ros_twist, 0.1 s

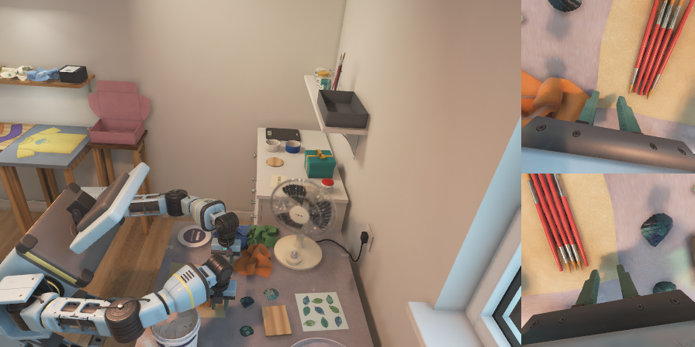R 676 -104 32, 0 9 -100, 100 0 0, 32. L 675 88 34, 0 -9 -100, -100 0 0, 32. Base. Camera 786 -988 1129, 0 86 -52, 100 3 6

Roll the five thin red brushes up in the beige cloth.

right_twist: {linear: {x: -0.003, y: -0.006, z: -0.034}, angular: {x: 0.04, y: 0.01, z: 0.00}}
right_gripper: {position: 0.032}
left_twist: {linear: {x: 0.005, y: -0.020, z: -0.031}, angular: {x: 0.00, y: 0.00, z: 0.00}}
left_gripper: {position: 0.032}
cmd_vel: {linear: {x: 0.000, y: 0.000}, angular: {z: 0.00}}
